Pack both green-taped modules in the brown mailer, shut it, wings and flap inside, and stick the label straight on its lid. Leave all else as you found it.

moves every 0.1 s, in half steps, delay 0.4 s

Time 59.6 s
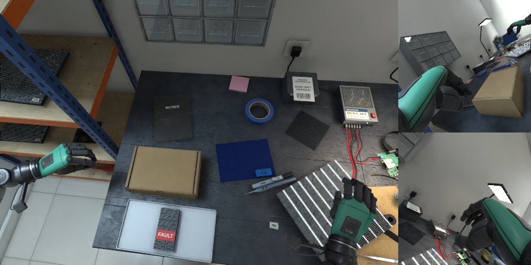C563 R592667293536557574525418552030t515524625i521569625m504569625r487570622l473572609e580615176 L411677315565573521436567463000t515458624i521450626m504451625r487449622l472447609e344662218

R498498499 Lt501503500i500502499m500499501 B518440564
Lt500503500i500502499 B516445559
Lt500502500 B513454549
Li500501500 B509466536
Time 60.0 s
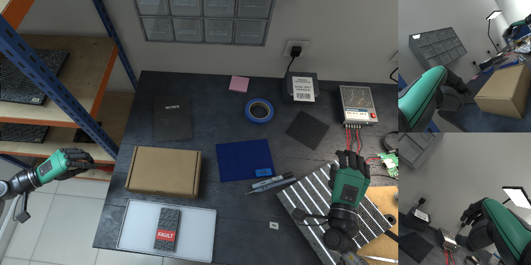C563 R594668318524558578517418555030t515524625i521569625m504569625r487570622l473572609e599615202 L412677312561573531442567454000t514454622i521449626m504451624r487449622l472447609e360662205

B505480521
hold
hold
Lt500499500i500502499
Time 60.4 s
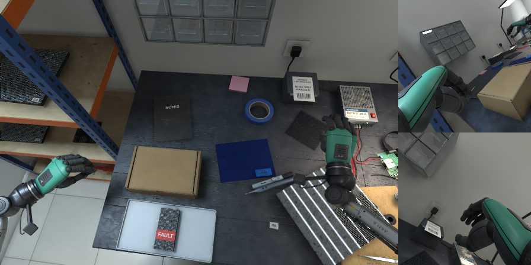C563 R591668343512558581509419557030t515524625i521569625m504569625r487570622l473572609e613615227 L412677310555574539450567445000t514458622i522449625m504450625r487449622l472447609e375662196

Lm500501500
hold
hold
Li499502500
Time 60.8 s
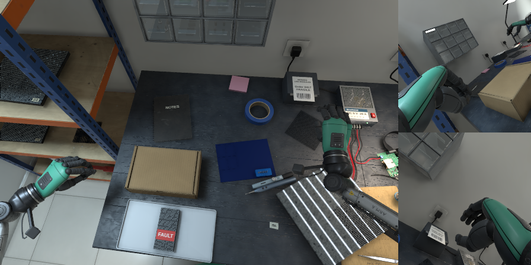C563 R589667346510558581507418557030t515524625i521569625m504569625r487570622l473572609e614615229 L411677309554573541451567444000t514458623i522449626m504450625r487449622l472447609e377662195

hold
Lt501498500
hold
R501502503
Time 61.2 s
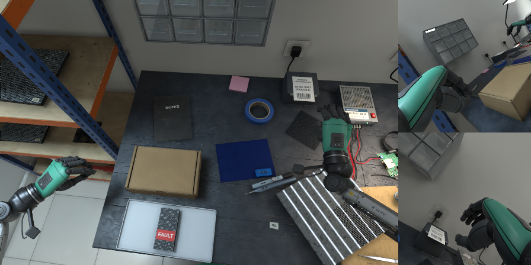C563 R590668347510558581507418557030t515524625i521569625m504569625r487570622l473572609e614615229 L411677309554573541451567444000t514458623i522449625m504451625r487449622l472447609e377662195

R503508516
R505516534
R511528554
R514538570
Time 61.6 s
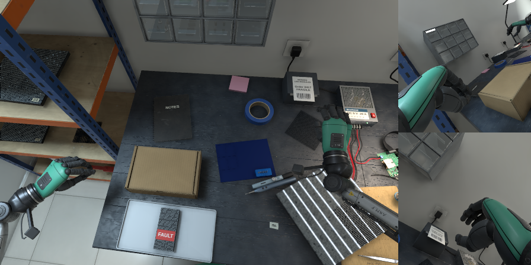C563 R589668346510558581507418557030t515524625i521569625m504569625r487570622l473572609e614615229 L411677309554573541451567444000t514458623i522449626m504451625r487449622l472447609e377662195

R514548575
R511554572
R508556562
R506554551
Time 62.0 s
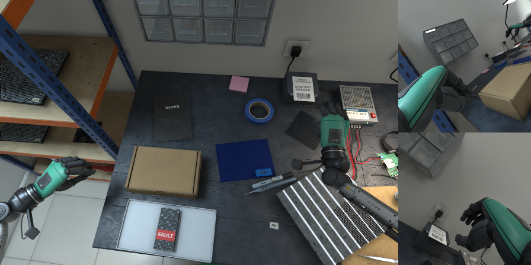C563 R591672355510558581507418557030t515524625i521569625m504569625r487570622l473572609e612626234 L411677309554573541451567444000t514458623i522449626m504451625r487449622l472447609e377662195

R504542537
R504530527
R502514513
R501506504
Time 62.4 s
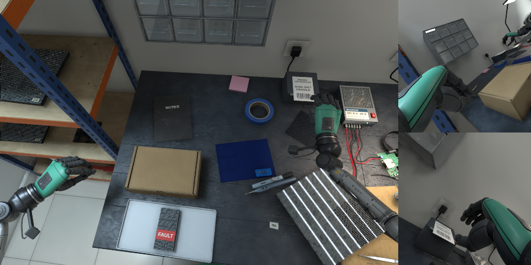C563 R593683368510558581507419558030t515524625i521569625m504569625r487570622l473572609e605643241 L411677309554573541451567444000t514458623i522449626m504451625r487449622l472447609e377662195

hold
hold
hold
hold
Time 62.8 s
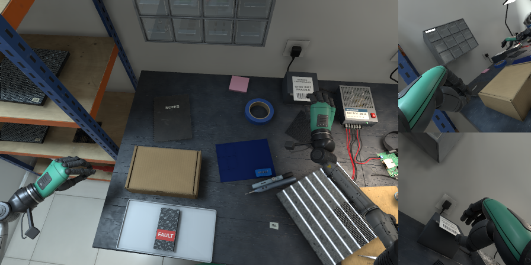C563 R594688373510558581507418557030t515524625i521569625m504569625r487570622l473572609e602648244 L411677309554573541451567444000t514458623i522449626m504451625r487449622l472447609e377662195

hold
R502500501
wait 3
R501510511
R502522524
R502528530
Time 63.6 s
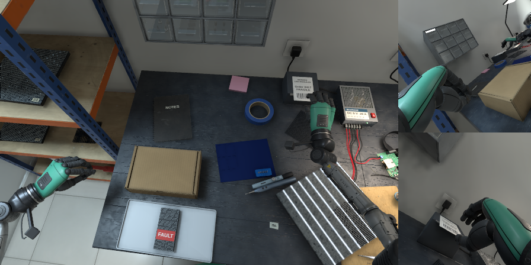C563 R594689373510558581507418557030t515524625i521569625m504569625r487570622l473572609e602648244 L411677309554573541451567444000t514458623i522449626m504451625r487449622l472447609e377662195

R503526528
R504518525
R503510522 Li499503499
R502504520 Lt501498500
R500500519
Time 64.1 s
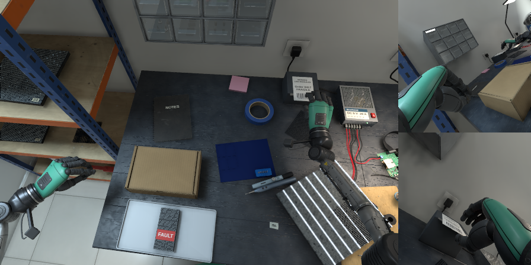C563 R595693378510558581507418557030t515524625i521569625m504569625r487570622l473572609e596653249 L411677309554573541451567444000t514458623i522449626m504451625r487449622l472447609e377662195

Lt501498499
R501498504 Li500503499
hold
hold
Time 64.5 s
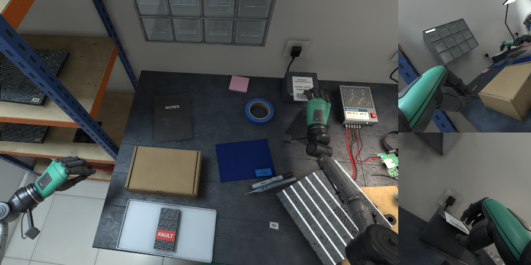C563 R595695383510558581507418557030t515524625i521569625m504569625r487570622l473572609e592654253 L411677309554573541451567444000t514458624i521449626m504451625r487449622l472447609e377662195

Li500502499
Rt500506500i500496500m500495500r500495500l500495500
hold
Rt500506500i500496500m500495500r500495500l500495500
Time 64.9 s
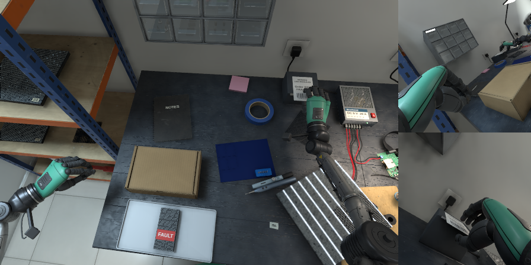C563 R595695384510558581507418557030t515524625i521569625m504569625r487570622l473572609e591654254 L411677309554573541451567444000t514458623i522449626m504451625r487449622l472447609e377662195

Rt500505500i500496500m500495500r500495500l500496500
Rt500505500i500496500m500495500r500495500l500496500
Rt500505500i500496500m500495500r500495500l500496500
Rt500505500i500496500m500495500r500495500l500496500
Rt500505500i500496500m500495500r500495500l500496500
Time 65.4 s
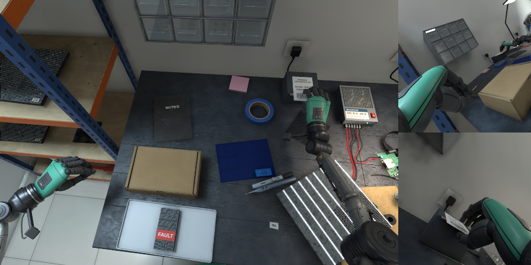C563 R595695384510558581507418557019t515530625i521565625m504564625r487564622l473566609e591654254 L411677309554573541451567444000t514458623i522449626m504451625r487449622l472447609e377662195

Rt500505500i500495500m500495500r500495500l500496500
Rt500505500i500495500m500494500r500495500l500496500
Rt500505500i500495500m500499500r500495500l500496500
Rt500501499i500495500l500496500
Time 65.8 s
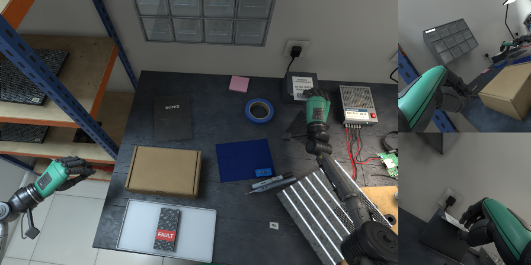C563 R595695384510558581507418557008t515536625i521560625m504558626r487558622l473561609e591654254 L411677309554573541451567444000t514458623i522449626m504451625r487449622l472447609e377662195

R500502500t500502499m500497499r500499500l500496500
Rt501509497i500497499m500495498r501498499l500494500
Rt501516494i499495497m500494497r501497499
R500502500500500500500t502520492i499492496m501493497
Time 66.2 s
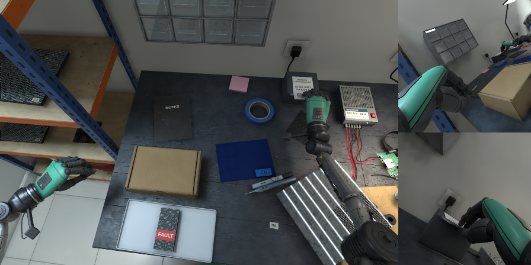C563 R595694384510558581507418557001t515540625i521555626m504555626r487553622l473557609e591654254 L411677309554573541451567444000t514458623i522449626m504451625r487449622l472447609e377662195

Rt502518493r500496498
Rt502516494
hold
hold
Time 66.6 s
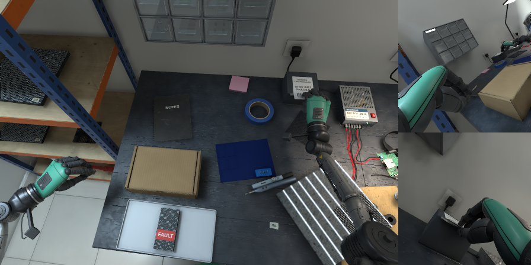C563 R595694384510557581507418557000t515542624i521554625m503555626r488553622l472551609e591654254 L411677309554573541451567444000t514458623i522449626m504451625r487449622l472447609e377662195

R501492504
R501482509
R502472513
R502468513
R501464515
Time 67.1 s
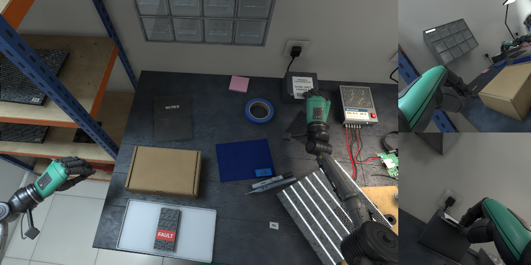C563 R595694384510557581507418557000t515542624i521554625m504554626r487553622l473550609e591654254 L411677309554573541451567444000t514458623i522449626m504451625r487449622l472447609e377662195

R501460515
R502454520
R502452520
R502448520
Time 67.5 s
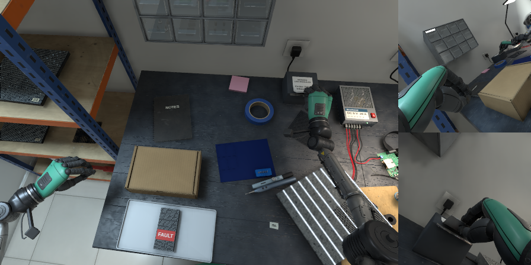C563 R596689386510558581507418557000t515544624i521554625m504554626r488549620l473550609e592652254 L411677309554573541451567444000t514458623i522449626m504451625r487449622l472447609e377662195

R502442518t501513495i500491496m500493496
R502432511e514472503
R497426503e523464495
R469436481e536462481
